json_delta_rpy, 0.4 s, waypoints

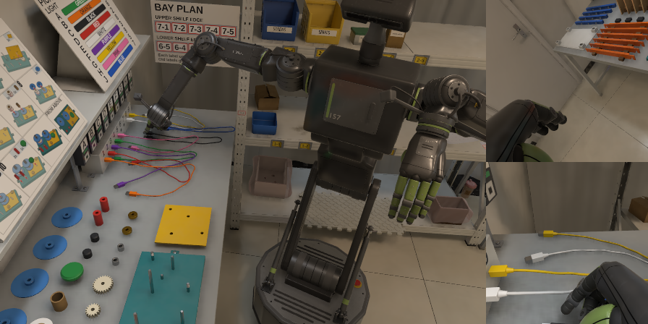R 85 -772 31, 2 -57 -82, -100 -4 0, 11, tips 15 29 124, 15 65 125, 6 43 74, -10 40 66, -22 39 59. L 460 178 372, 0 0 -100, -100 0 0, 96, tips 15 12 123, 21 -106 124, 4 -106 125, -13 -107 122, -28 -104 102. Base. Camera 1153 124 889, -73 -32 -60, -44 90 6

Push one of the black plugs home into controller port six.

{"right": {"position": {"x": -0.9, "y": -3.5, "z": -19.5}, "rotation": {"roll": -0.1, "pitch": 0.1, "yaw": 0.1}, "grip": 0.02, "thumb": {"thumb_x": -1.0, "thumb_y": 6.1, "thumb_z": 0.0}, "index": {"index_x": 0.3, "index_y": -6.2, "index_z": 0.1}, "middle": {"middle_x": -0.8, "middle_y": 0.4, "middle_z": 0.0}, "ring": {"ring_x": 0.0, "ring_y": -0.1, "ring_z": 0.0}, "little": {"little_x": 0.4, "little_y": 0.2, "little_z": -0.5}}, "left": {"position": {"x": 0.7, "y": 0.1, "z": -0.3}}, "base": {"forward": 0.3, "left": -0.4, "turn_left": 0.1}}
